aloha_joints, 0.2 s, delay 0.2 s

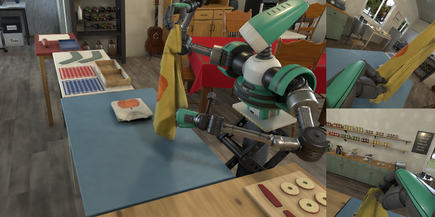R joints 103 42 -37 110 68 -88 64, 479 -94 1362, 38 51 -77, 90 -2 44, 0, tips 18 44 122, 21 59 125, 4 57 125, -13 52 122, -28 55 109. L joints 62 60 -57 106 135 -42 14, 476 59 1040, -40 -86 -32, -90 43 0, 0, tips 14 -38 126, 24 -49 125, 4 -51 127, -13 -47 122, -28 -49 110. Torso joints 235. Base. Camera 989 1003 1596, -36 -81 -46, -92 38 4
[1.079, 1.054, -0.999, 1.850, 2.354, -0.725, 0.246, 0.00, 0.014, -0.038, 0.126, 0.024, -0.049, 0.125, 0.004, -0.051, 0.127, -0.013, -0.047, 0.122, -0.028, -0.049, 0.110, 1.805, 0.726, -0.638, 1.915, 1.193, -1.544, 1.122, 0.00, 0.018, 0.044, 0.122, 0.021, 0.059, 0.125, 0.004, 0.057, 0.125, -0.013, 0.052, 0.122, -0.028, 0.055, 0.109, 0.235, 0.000, 0.000, 0.000]

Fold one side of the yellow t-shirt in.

[1.226, 1.246, -1.007, 2.013, 2.163, -0.712, 0.483, 0.00, 0.018, -0.064, 0.116, 0.020, -0.037, 0.121, 0.005, -0.044, 0.123, -0.013, -0.047, 0.122, -0.028, -0.048, 0.110, 1.757, 0.777, -0.564, 1.916, 1.288, -1.546, 1.128, 0.00, 0.017, 0.055, 0.117, 0.021, 0.048, 0.121, 0.004, 0.053, 0.123, -0.013, 0.052, 0.122, -0.028, 0.055, 0.109, 0.235, 0.000, 0.000, 0.000]
